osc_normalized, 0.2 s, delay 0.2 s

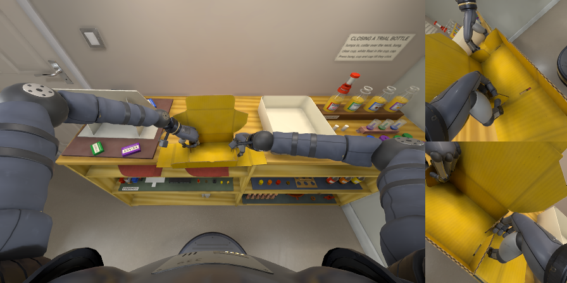R 534 -122 875, -1 9 -100, 98 20 1, 37, tips 15 20 124, 21 71 125, 4 73 125, -13 74 122, -28 76 109. L 556 104 872, 8 3 -100, -6 100 2, 0, tips 19 -33 108, 20 -47 106, 7 -46 61, -10 -43 56, -22 -41 50. Base. Head 0 52. Camera 125 0 1460, 62 0 -78, 0 -100 0

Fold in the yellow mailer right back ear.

[0.000, 0.000, 0.000, 0.000, 0.000, 0.000, 0.22, 0.000, 0.000, 0.000, 0.000, 0.000, 0.000, 0.000, 0.000, 0.000, 0.000, 0.000, 0.000, 0.000, 0.000, 0.000, -0.006, 0.001, -0.053, 0.000, 0.000, 0.000, 1.00, 0.000, 0.000, 0.000, 0.000, 0.000, 0.000, 0.000, 0.000, 0.000, 0.000, 0.000, 0.000, 0.000, 0.000, 0.000, 0.000, 0.000, 0.000, 0.000, 0.000]
